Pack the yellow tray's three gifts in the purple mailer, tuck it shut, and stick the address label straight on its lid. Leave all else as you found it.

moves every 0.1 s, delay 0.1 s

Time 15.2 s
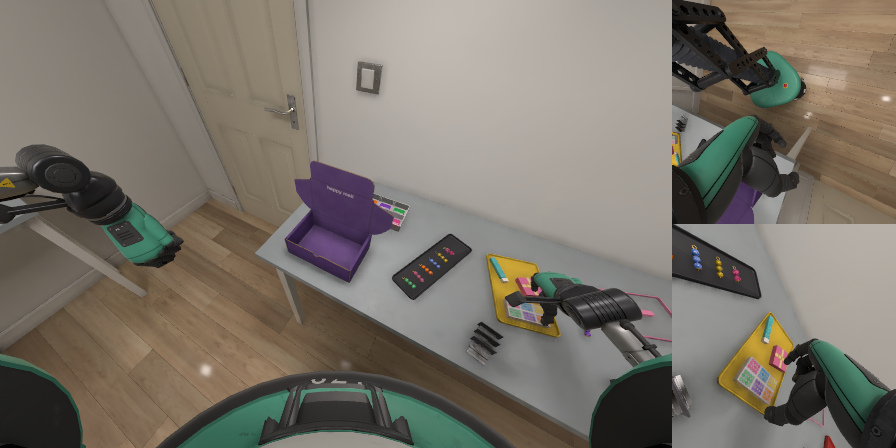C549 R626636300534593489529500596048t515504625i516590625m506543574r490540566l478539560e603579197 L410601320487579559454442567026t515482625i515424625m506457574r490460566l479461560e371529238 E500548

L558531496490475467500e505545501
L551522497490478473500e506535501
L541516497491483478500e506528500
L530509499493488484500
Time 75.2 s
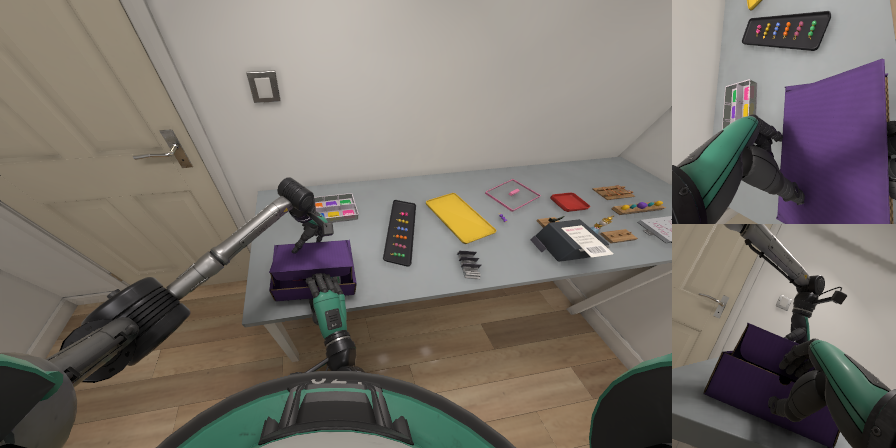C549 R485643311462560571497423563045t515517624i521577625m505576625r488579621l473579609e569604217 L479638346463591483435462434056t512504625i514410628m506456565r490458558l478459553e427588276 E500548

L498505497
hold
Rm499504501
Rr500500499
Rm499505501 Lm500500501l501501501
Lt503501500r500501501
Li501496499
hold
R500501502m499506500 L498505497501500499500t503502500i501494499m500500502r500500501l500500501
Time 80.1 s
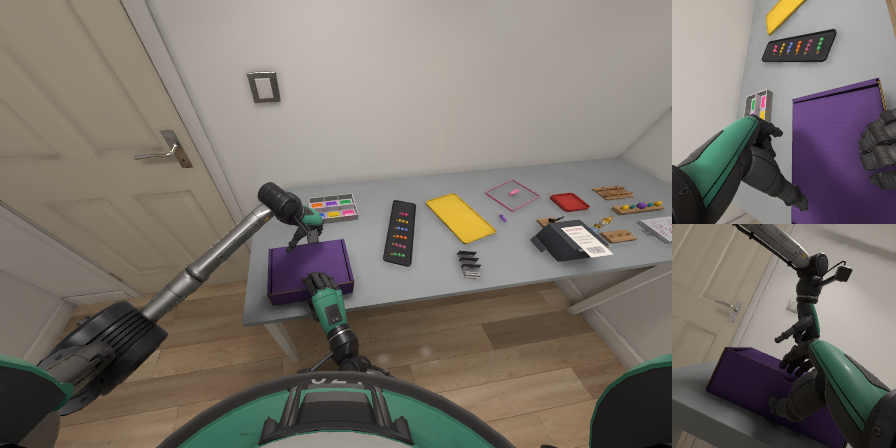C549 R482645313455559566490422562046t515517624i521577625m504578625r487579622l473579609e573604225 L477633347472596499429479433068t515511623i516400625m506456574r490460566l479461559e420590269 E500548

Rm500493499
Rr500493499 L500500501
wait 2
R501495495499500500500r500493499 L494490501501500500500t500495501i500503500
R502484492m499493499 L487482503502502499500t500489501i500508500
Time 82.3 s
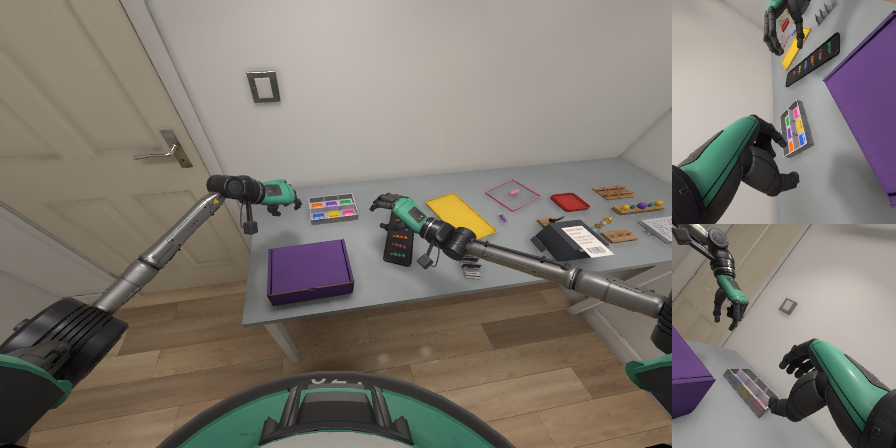C549 R536621362449569552454427550045t515517624i521577625m504577625r487577622l473579609e610566263 L462624368493592538407508463026t515482625i516424626m506457574r490460566l478461560e408585267 E500548

R534489526498506496500
R524491519499505497500
R512496509
R504498503
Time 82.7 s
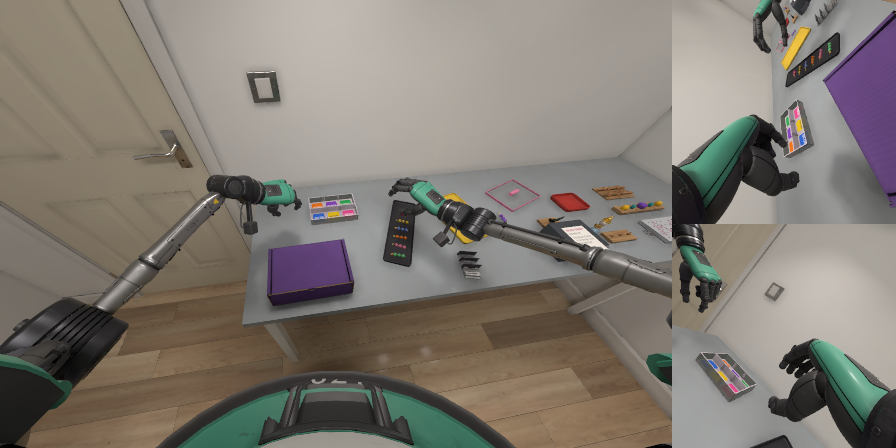C549 R549617371456572554454430555045t515517624i521577625m504577625r487577622l473579609e611560266 L462624368493592538407508463026t515481625i516424626m506457574r490460566l478461560e408585268 E500548

hold
hold
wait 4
L500499499
hold
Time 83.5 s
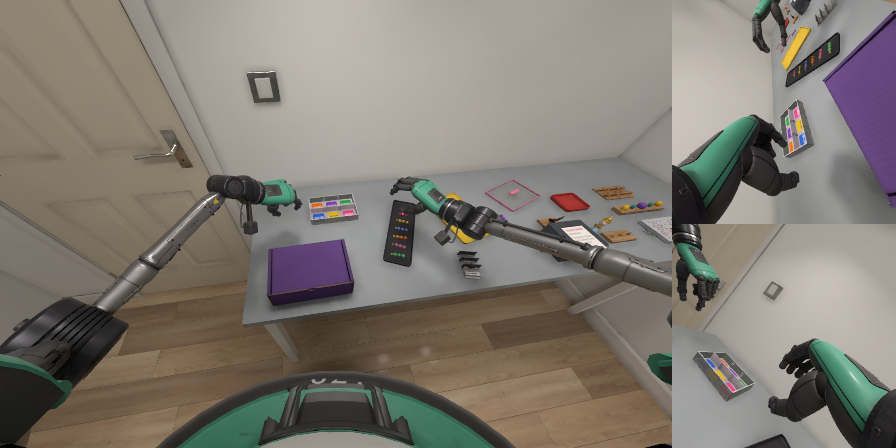C549 R550616372456572554454431556045t515517624i521577625m504577625r487577622l473579609e612560266 L462624368493592538407508463026t515481625i516424626m506457574r490460566l478461560e408585268 E500548

hold
hold
B501498497
B503490490
B507479478
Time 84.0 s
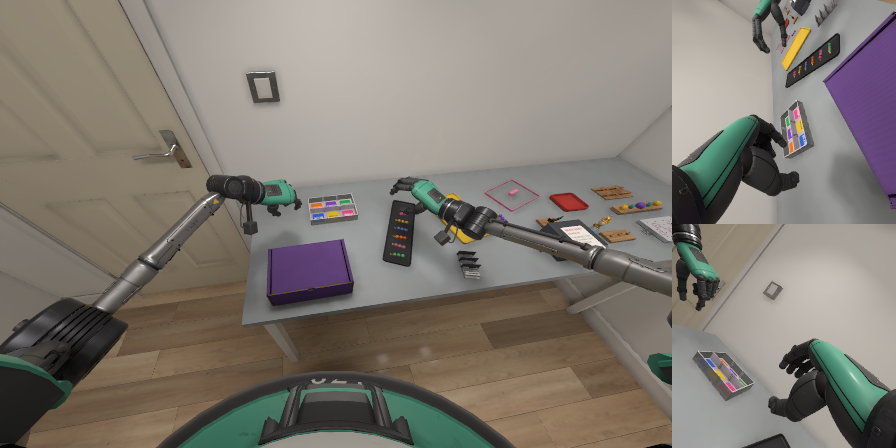C549 R550616372456572554454431556045t515517624i521577625m504577625r487577622l473579609e612560266 L462624368493592538407508463026t515481625i516424626m506457574r490460566l478461560e408585268 E500548

B511467467
B514458456
B516449447
B517442440
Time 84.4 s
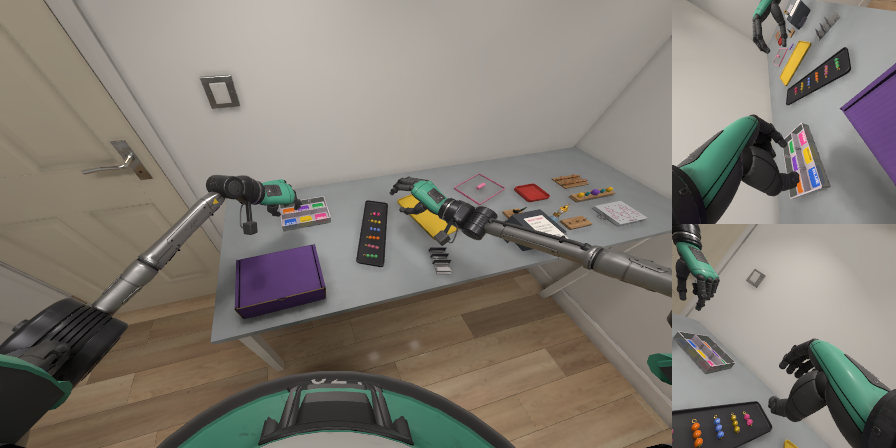C549 R550616372457572554454431556045t515517624i521577625m504577625r487577622l473579609e613560266 L462624368493592538407509463026t515482625i516424626m506457574r490460566l478461560e409585268 E500548

L501499499500500500500 B518437435
B518434432
B519434431
B519435432
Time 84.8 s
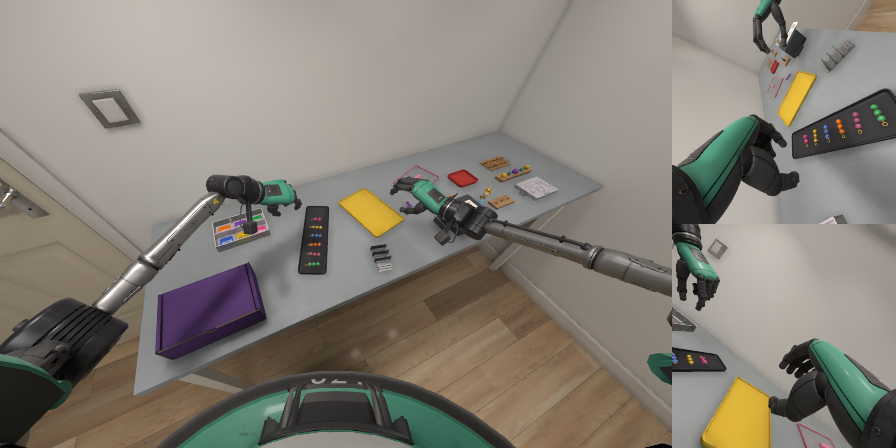C549 R550617372457572554454431556045t515517624i521577625m504577625r487577622l473579609e607560267 L462624368493592538407509463026t515482625i516424626m506457574r490460566l478461560e404585264 E500548

B518439436
B516444442
R498498498500500500500 B514451449
B512460458
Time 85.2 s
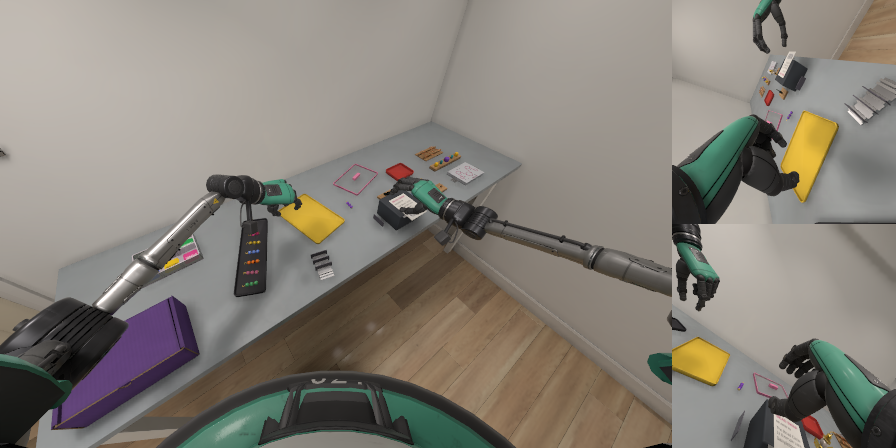C549 R549617372456572554455431556045t515517624i521577625m504577625r487577622l473579609e607560266 L461624368493592538407508463026t515481625i516424626m506457574r490460566l478461560e404585264 E500548

B510471469
B506482481
hold
hold
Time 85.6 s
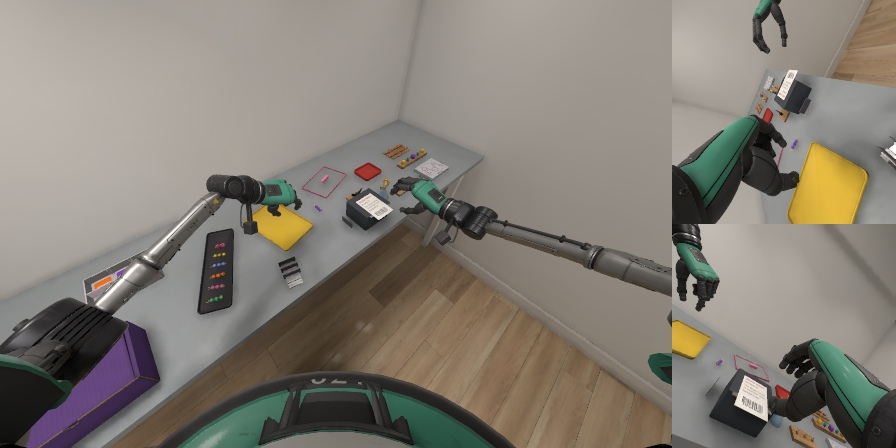C549 R549617372456572554455430556045t515517624i521577625m504577625r487577622l473579609e610560266 L461624368493592538407508463026t515481625i516424626m506457574r490460566l478461560e406585267 E500548

hold
hold
hold
hold
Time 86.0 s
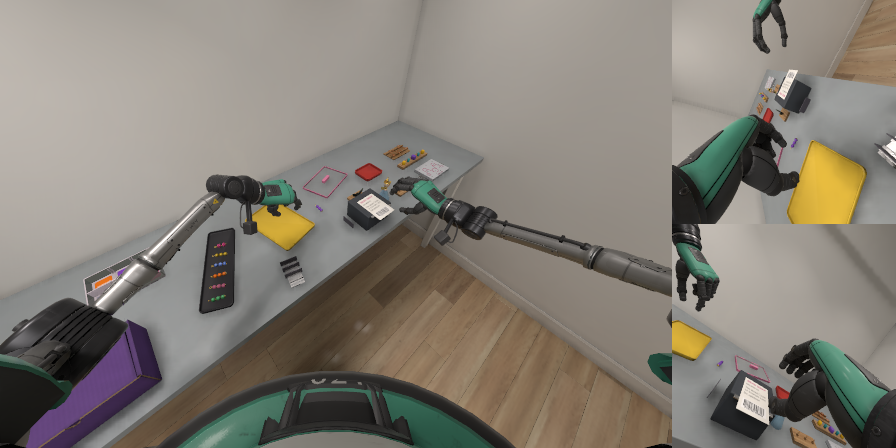C549 R550616372456572554454431556045t515517624i521577625m504577625r487577622l473579609e612560266 L462624368493592538407509463026t515481625i516424626m506457574r490460566l478461560e409585268 E500548

hold
hold
hold
R498511503t500502500i500497500m500497500r500498500l500497500
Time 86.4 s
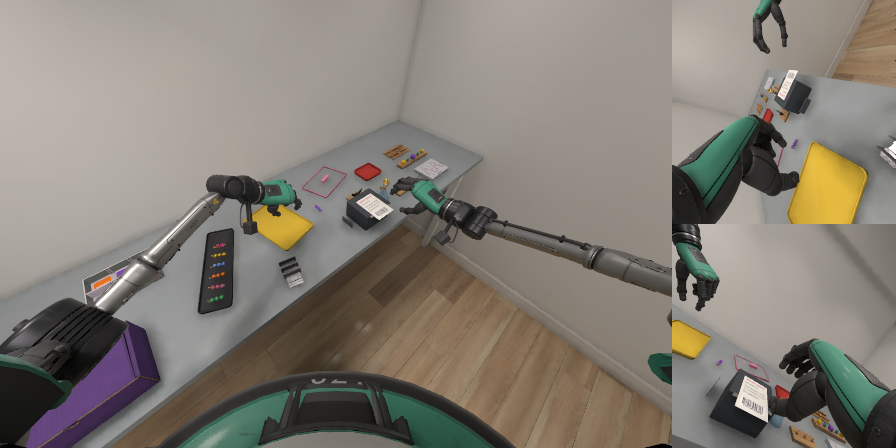C549 R550617372456572554455431556045t515517624i521577625m504577625r487577622l473579609e612560266 L462624368493592538407508463026t515481625i516424626m506457574r490460566l478461560e408585267 E500548

R497525508t500506500m500498500
R495540512t500502500i500498500m500498500l500499500
R495545514t500506499i500497499m500498499l500499500
R495541512t500499500i499500500m500499500
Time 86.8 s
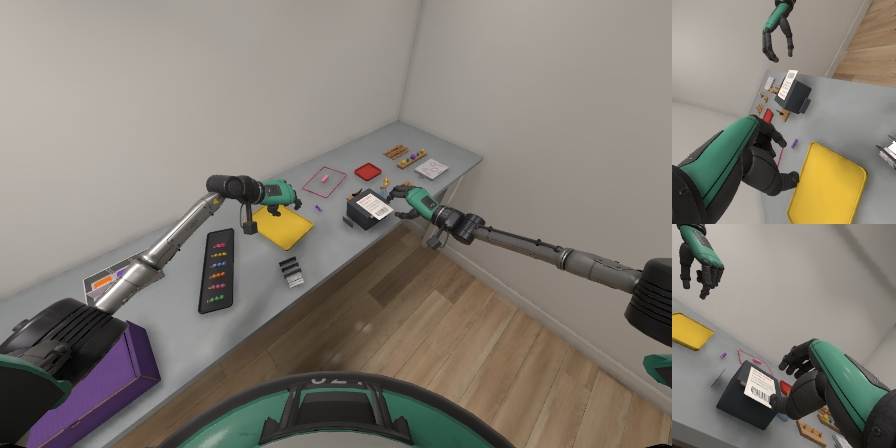C549 R549626375456572554455431556039t515521624i521574625m504575625r488575622l473577609e606565270 L462624368493592538407508463026t515481625i516424626m506457574r490460566l478461560e408585268 E500548

R496530509
R498516504
hold
R501500500500500500500t500499500i501500500l500501500
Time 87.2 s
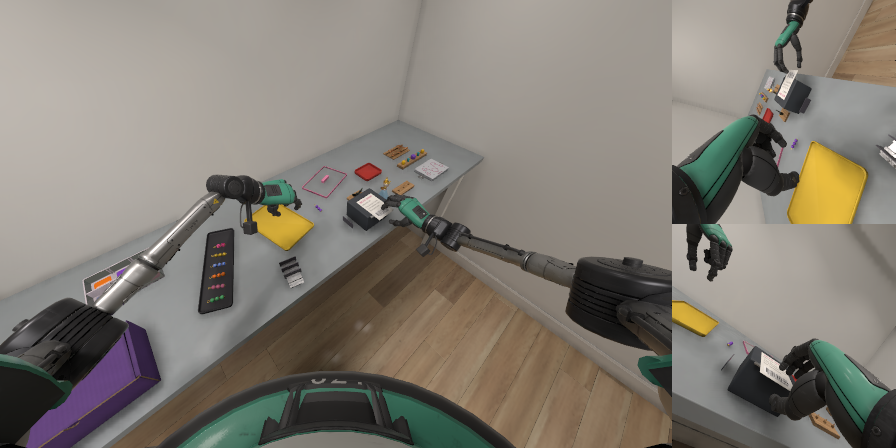C549 R547639379456572554454431556039t515520624i520574625m504574625r488575622l473576609e595572276 L462624368493592538407508463026t515481625i516424626m506457574r490460566l478461560e408585267 E500548

hold
hold
hold
R496501504t500505500i500495500m500495500r500494500l500495500
R492502507500499500500
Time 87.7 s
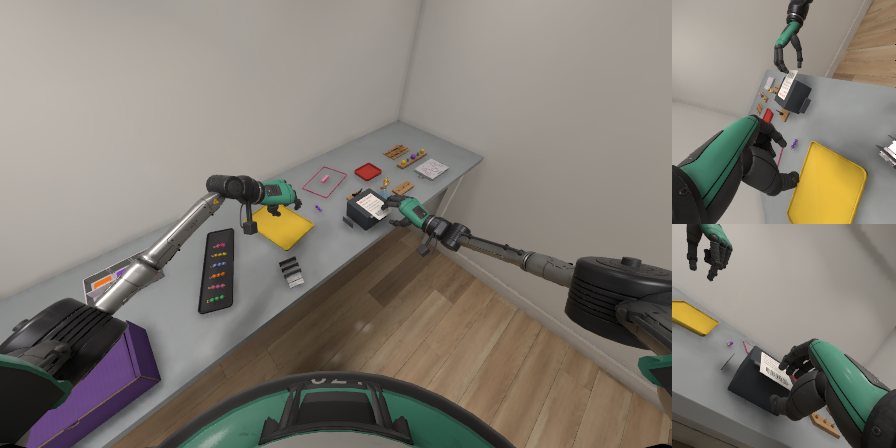C549 R547639379456572554454431556040t515519624i521574625m504574625r488575622l473577609e594572276 L462624368493592538407508463026t515481625i516424626m506457574r490460566l478461560e408585267 E500548

R489502509t500505500i500495500m500495500r500494500
R491501509t500504500i500495500m500495500r500494500l500495500
R494500506t500504500i500495500m500495500r500494500l500495500
R498499503t500504500i500495500m500495500r500494500l500495500
